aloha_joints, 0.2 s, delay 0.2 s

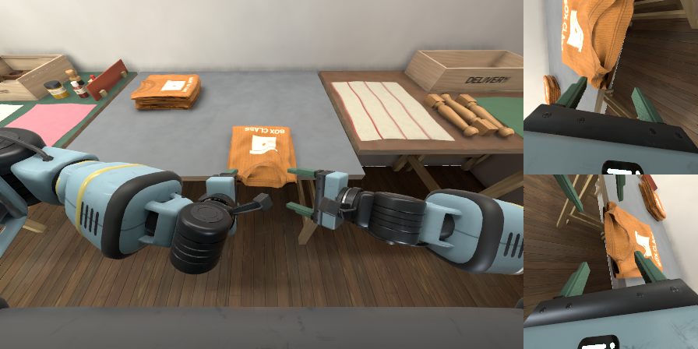R joints 93 58 -82 137 -157 38 -12, 462 -78 26, 56 69 -45, 62 1 78, 81. L joints 118 27 -102 137 -154 99 19, 464 70 22, 77 -6 -63, -63 -1 -77, 81. Torso joints 300. Base. Head 0 52. Camera 222 0 393, 61 0 -79, 0 -100 0
[2.053, 0.470, -1.789, 2.396, -2.684, 1.732, 0.336, 0.73, 1.628, 1.007, -1.426, 2.399, -2.732, 0.658, -0.209, 0.74, 0.300, 0.000, 0.000, 0.000, 0.001, 0.908]

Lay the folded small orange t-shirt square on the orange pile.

[2.288, 0.276, -2.216, 2.332, -2.844, 1.692, 0.713, 0.77, 1.138, 0.903, -1.023, 2.315, -2.863, 0.595, -0.538, 0.78, 0.301, 0.000, 0.000, 0.000, 0.000, 0.906]
